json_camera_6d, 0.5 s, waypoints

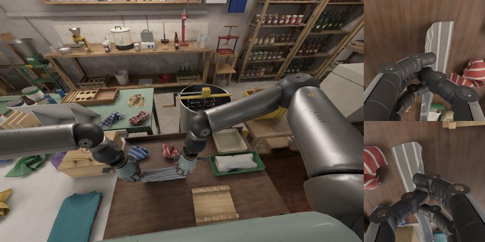R 1 236 596, -20 69 70, 11 72 -68, 0, tips 0 -6 145, 23 -5 144, 0 10 149, -23 -5 144. L -205 254 575, 21 66 72, -10 -72 68, 0, tips 0 4 144, 23 5 144, 0 -9 150, -23 4 144. Base. Camera 773, 0 -69 -73
{"right": {"position": [0.001, 0.236, 0.596], "rotation": [0.973, 0.061, 0.222, 0.110, 0.724, -0.681], "gripper": 0.000, "thumb": [0.000, -0.006, 0.145], "index": [0.023, -0.005, 0.144], "middle": [0.000, 0.010, 0.149], "ring": [-0.023, -0.005, 0.144]}, "left": {"position": [-0.205, 0.254, 0.575], "rotation": [-0.972, 0.218, 0.083, -0.103, -0.722, 0.684], "gripper": 0.000, "thumb": [0.000, 0.004, 0.144], "index": [0.023, 0.005, 0.144], "middle": [0.000, -0.009, 0.150], "ring": [-0.023, 0.004, 0.144]}, "base": [0.000, 0.000, 0.000]}

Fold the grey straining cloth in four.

{"right": {"position": [0.004, 0.281, 0.599], "rotation": [0.973, 0.061, 0.224, 0.111, 0.725, -0.680], "gripper": 0.000, "thumb": [0.000, 0.004, 0.140], "index": [0.023, -0.005, 0.144], "middle": [0.000, -0.001, 0.144], "ring": [-0.023, -0.005, 0.144]}, "left": {"position": [-0.202, 0.298, 0.579], "rotation": [-0.972, 0.218, 0.084, -0.103, -0.722, 0.684], "gripper": 0.000, "thumb": [0.000, -0.003, 0.140], "index": [0.023, 0.005, 0.144], "middle": [0.000, 0.005, 0.144], "ring": [-0.023, 0.004, 0.144]}, "base": [0.000, 0.000, 0.000]}
